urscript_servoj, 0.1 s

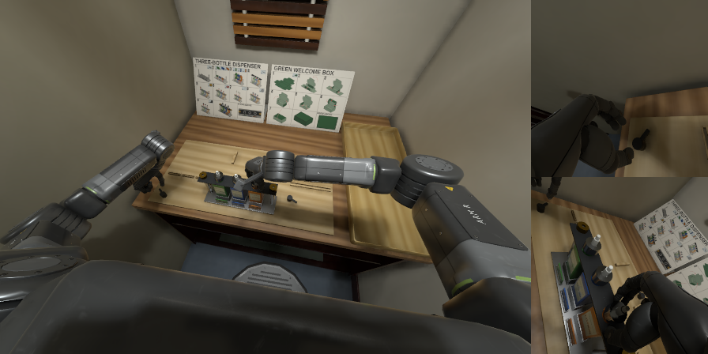R joints 70 14 -93 104 -142 65 -121, 400 96 159, 0 0 -100, 77 64 0, 39, tips 15 19 124, 23 73 125, 6 74 125, -10 40 66, -21 39 60. L joints 26 54 -34 89 32 -114 133, 368 503 91, 0 0 -100, 50 -87 0, 36, tips 16 -22 124, 24 -73 126, 7 -72 126, -10 -41 66, -22 -39 59. Torso joints 370. Base. Camera 64 13 691, 56 8 -82, 15 -99 0
servoj([1.2207, 0.2526, -1.6268, 1.8159, -2.4845, 1.1361, -2.1131]) # right
rq_move(150) # right
set_thumb([0.015, 0.019, 0.124]) # right
set_index([0.023, 0.073, 0.125]) # right
set_middle([0.006, 0.074, 0.125]) # right
set_ring([-0.010, 0.040, 0.066]) # right
set_little([-0.021, 0.039, 0.060]) # right
servoj([0.4517, 0.9361, -0.5890, 1.5457, 0.5512, -1.9837, 2.3211]) # left
rq_move(160) # left
set_thumb([0.016, -0.022, 0.124]) # left
set_index([0.024, -0.073, 0.126]) # left
set_middle([0.007, -0.072, 0.126]) # left
set_ring([-0.010, -0.041, 0.066]) # left
set_little([-0.022, -0.039, 0.059]) # left
set_torso([0.370])
set_base([0.000, 0.000, 0.0000])

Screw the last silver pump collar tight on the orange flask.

servoj([1.2277, 0.2606, -1.6308, 1.8103, -2.4604, 1.1020, -2.1552]) # right
set_thumb([0.014, 0.019, 0.124]) # right
set_index([0.024, 0.074, 0.125]) # right
set_ring([-0.010, 0.040, 0.065]) # right
set_little([-0.021, 0.040, 0.059]) # right
servoj([0.4517, 0.9352, -0.5897, 1.5461, 0.5505, -1.9843, 2.3217]) # left
set_thumb([0.015, -0.021, 0.124]) # left
set_index([0.024, -0.072, 0.126]) # left
set_little([-0.021, -0.039, 0.059]) # left
set_base([0.000, 0.000, 0.0006])
